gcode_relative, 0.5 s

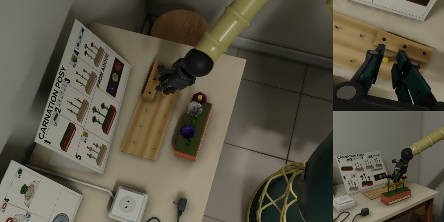R 708 -159 85, 49 2 -87, 5 -100 1, 25. Base. Camera 451 449 1382, 16 -37 -92, -95 -30 -4

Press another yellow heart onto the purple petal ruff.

G91 G1 X14.4 Y1.0 Z-22.6 A0.0 B0.0 C-0.5 S24.7
